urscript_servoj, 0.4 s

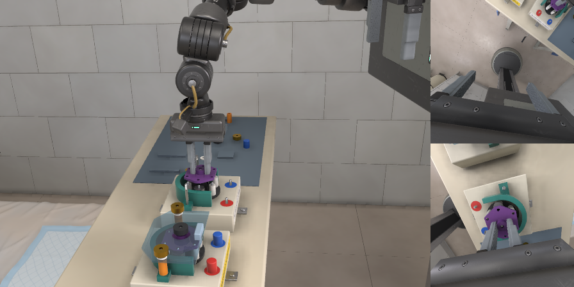R joints 98 3 -114 78 -69 12 -86, 564 -58 107, 0 0 -100, 95 -31 0, 21. L joints 143 27 -83 144 -59 51 -135, 255 143 403, 0 0 -100, 0 -100 0, 110. Torso joints 828. Base. Camera 684 932 623, -14 -90 -42, -98 18 -4
servoj([1.7093, 0.0529, -1.9835, 1.3649, -1.2000, 0.2145, -1.5007]) # right
rq_move(207) # right
servoj([2.5042, 0.4708, -1.4436, 2.5109, -1.0374, 0.8873, -2.3561]) # left
rq_move(0) # left
set_torso([0.828])
set_base([0.000, 0.000, 0.0000])

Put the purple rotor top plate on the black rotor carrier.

servoj([1.7028, 0.0466, -1.9864, 1.3591, -1.1977, 0.2089, -1.4992]) # right
rq_move(255) # right
servoj([2.5042, 0.4719, -1.4434, 2.5117, -1.0373, 0.8875, -2.3561]) # left
set_base([0.000, 0.000, -0.0002])
